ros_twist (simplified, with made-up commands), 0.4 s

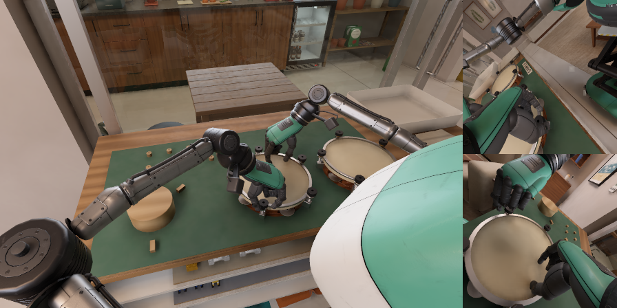R 637 -41 72, -1 0 -100, -3 100 0, 23, tips 13 20 124, 16 72 125, 7 44 74, -10 40 66, -22 39 59. L 473 52 81, -1 0 -100, 12 99 0, 13, tips 17 -28 124, 16 -67 125, 6 -44 70, -10 -41 62, -22 -40 56. Base. Camera 112 214 569, 75 -16 -64, -21 -98 -1

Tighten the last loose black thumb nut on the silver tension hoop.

right_twist: {linear: {x: -0.001, y: 0.000, z: 0.070}, angular: {x: 0.00, y: 0.00, z: 0.00}}
right_gripper: {position: 0.020}
right_thumb: {thumb_x: -0.004, thumb_y: 0.011, thumb_z: -0.003}
right_index: {index_x: -0.002, index_y: -0.014, index_z: -0.005}
right_middle: {middle_x: 0.000, middle_y: 0.000, middle_z: 0.000}
right_ring: {ring_x: 0.000, ring_y: 0.000, ring_z: 0.000}
right_little: {little_x: 0.000, little_y: 0.000, little_z: 0.000}
left_twist: {linear: {x: -0.001, y: 0.000, z: 0.026}, angular: {x: 0.00, y: 0.00, z: 0.00}}
left_gripper: {position: 0.023}
left_thumb: {thumb_x: 0.000, thumb_y: 0.000, thumb_z: 0.000}
left_index: {index_x: -0.001, index_y: 0.001, index_z: -0.001}
left_middle: {middle_x: 0.000, middle_y: 0.000, middle_z: 0.000}
left_ring: {ring_x: 0.001, ring_y: 0.001, ring_z: 0.004}
left_little: {little_x: -0.001, little_y: 0.000, little_z: 0.004}
cmd_vel: {linear: {x: 0.000, y: 0.000}, angular: {z: 0.000}}
